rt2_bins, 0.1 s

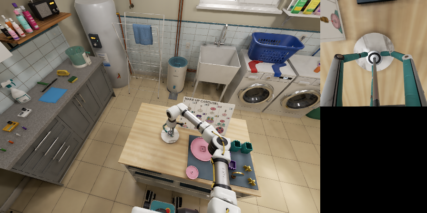R 617 31 60, 0 0 -100, -82 57 0, 45, tips 0 -27 199, 26 16 199, -25 16 199. Base. Camera 57 10 1111, 61 12 -78, 19 -98 0

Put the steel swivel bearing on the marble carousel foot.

0 128 128 127 128 128 128 211 128 128 128 128 128 128 128 128 128 128 128 128
